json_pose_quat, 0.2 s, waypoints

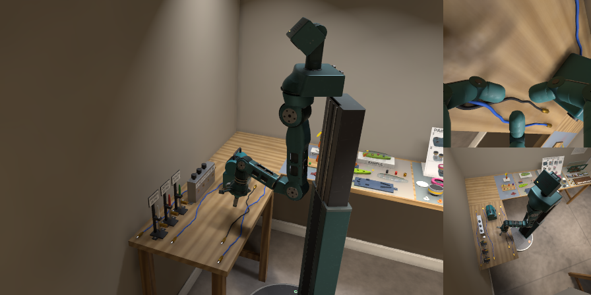R 287 -198 912, 6 -56 -83, -22 -82 53, 30, tips 0 -23 137, 20 12 136, -20 11 137. Base. Camera 418 1358 1930, -3 -90 -43, -100 3 1
{"arm": {"position": [0.287, -0.198, 0.912], "rotation": [0.287, 0.951, -0.097, 0.061], "gripper": 0.030, "thumb": [0.000, -0.023, 0.137], "index": [0.020, 0.012, 0.136], "middle": [-0.020, 0.011, 0.137]}, "base": [0.000, 0.000, 0.000]}

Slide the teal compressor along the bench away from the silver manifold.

{"arm": {"position": [0.290, -0.201, 0.912], "rotation": [0.287, 0.951, -0.100, 0.058], "middle": [-0.019, 0.012, 0.137]}, "base": [0.000, 0.000, 0.001]}
